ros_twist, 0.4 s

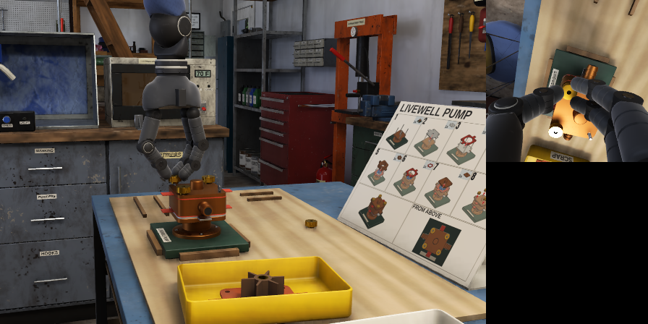R 539 68 143, 1 0 -100, 100 3 1, 8, tips 0 -16 176, 15 14 177, -15 16 177. Base. Camera 152 -927 331, 47 87 -16, 88 -47 1

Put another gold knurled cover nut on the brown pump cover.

twist: {linear: {x: 0.001, y: 0.003, z: -0.002}, angular: {x: 0.01, y: 0.01, z: -1.73}}
gripper: {position: 0.000}
thumb: {thumb_x: 0.000, thumb_y: 0.000, thumb_z: 0.000}
index: {index_x: 0.000, index_y: 0.000, index_z: 0.000}
middle: {middle_x: 0.000, middle_y: -0.003, middle_z: -0.001}
cmd_vel: {linear: {x: 0.000, y: 0.000}, angular: {z: 0.000}}
